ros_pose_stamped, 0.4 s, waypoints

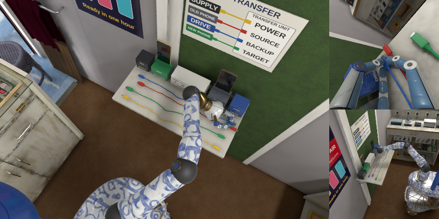R 650 -228 17, 15 -80 -59, -11 58 -81, 13, tips 0 -10 147, 15 5 146, -17 6 146. Base. Camera 127 -157 1089, 37 19 -91, 48 -88 1
pose: {position: {x: 0.6501, y: -0.2277, z: 0.0167}, orientation: {x: -0.081, y: 0.887, z: -0.452, w: 0.042}}
gripper: {position: 0.0129}
thumb: {thumb_x: 0.0000, thumb_y: -0.0101, thumb_z: 0.1465}
index: {index_x: 0.0146, index_y: 0.0053, index_z: 0.1458}
middle: {middle_x: -0.0166, middle_y: 0.0062, middle_z: 0.1462}
base: {forward: 0.0000, left: 0.0000, turn_left: 0.000}

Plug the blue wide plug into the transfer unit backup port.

pose: {position: {x: 0.6494, y: -0.2283, z: 0.0135}, orientation: {x: -0.081, y: 0.888, z: -0.452, w: 0.042}}
gripper: {position: 0.0099}
thumb: {thumb_x: 0.0000, thumb_y: -0.0020, thumb_z: 0.1466}
index: {index_x: 0.0155, index_y: 0.0090, index_z: 0.1466}
middle: {middle_x: -0.0160, middle_y: 0.0090, middle_z: 0.1466}
base: {forward: 0.0001, left: 0.0001, turn_left: 0.000}
